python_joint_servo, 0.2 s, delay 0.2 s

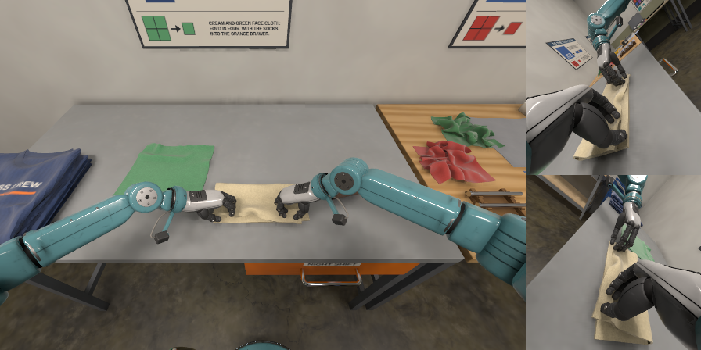R joints 55 34 -71 89 75 -48 -29, 473 -78 841, 1 3 -100, 31 95 3, 18, tips 15 30 125, 21 63 125, 4 63 125. L joints 42 43 -61 92 92 -34 -49, 469 111 843, 12 -28 -95, -36 88 -31, 24, tips 15 -28 124, 21 -66 126, 4 -67 126. Torso joints 346. Base. Head 0 49. Camera 133 0 1399, 66 0 -75, 0 -100 0
right.servo_j([0.960, 0.592, -1.244, 1.548, 1.303, -0.841, -0.498])
right.gripper.move(0.018)
right.move_thumb(0.015, 0.030, 0.125)
right.move_index(0.021, 0.063, 0.125)
right.move_middle(0.004, 0.063, 0.125)
left.servo_j([0.731, 0.754, -1.066, 1.605, 1.600, -0.595, -0.855])
left.gripper.move(0.024)
left.move_thumb(0.015, -0.028, 0.124)
left.move_index(0.021, -0.066, 0.126)
left.move_middle(0.004, -0.067, 0.126)
torso.move(0.346)
base.move(0.000, 0.000, 0.000)
head.move(0.001, 0.850)

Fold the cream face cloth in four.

right.servo_j([0.964, 0.599, -1.238, 1.521, 1.360, -0.860, -0.580])
right.move_thumb(0.016, 0.030, 0.125)
right.move_index(0.021, 0.064, 0.125)
right.move_middle(0.003, 0.064, 0.125)
left.servo_j([0.728, 0.752, -1.065, 1.600, 1.604, -0.594, -0.862])
left.gripper.move(0.028)
left.move_thumb(0.015, -0.024, 0.125)
